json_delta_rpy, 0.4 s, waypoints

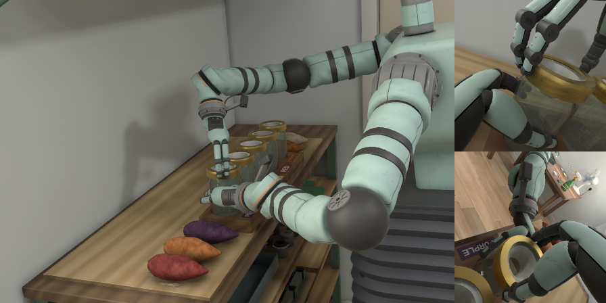R 440 182 142, 0 -1 -100, -38 92 -1, 71, tips 12 -2 104, 19 82 105, 3 82 105. L 437 187 74, 30 -86 -41, -94 -33 0, 71, tips 13 1 105, 17 -85 106, 3 -81 106. Base. Camera -17 1247 539, 37 -88 -30, -93 -36 -9

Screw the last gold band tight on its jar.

{"right": {"position": {"x": -0.6, "y": -0.2, "z": -0.9}, "rotation": {"roll": 0.3, "pitch": -0.2, "yaw": -46.1}, "grip": 0.70, "thumb": {"thumb_x": 0.7, "thumb_y": 19.4, "thumb_z": 0.4}, "index": {"index_x": -1.0, "index_y": -12.4, "index_z": 1.1}, "middle": {"middle_x": -0.1, "middle_y": -6.6, "middle_z": 0.1}}, "left": {"position": {"x": 0.1, "y": -1.3, "z": -0.5}, "grip": 0.69, "thumb": {"thumb_x": -1.0, "thumb_y": -22.0, "thumb_z": 0.0}, "index": {"index_x": 1.0, "index_y": 8.0, "index_z": 2.0}, "middle": {"middle_x": 0.1, "middle_y": 9.1, "middle_z": 0.3}}, "base": {"forward": 0.1, "left": 0.1, "turn_left": 0.0}}
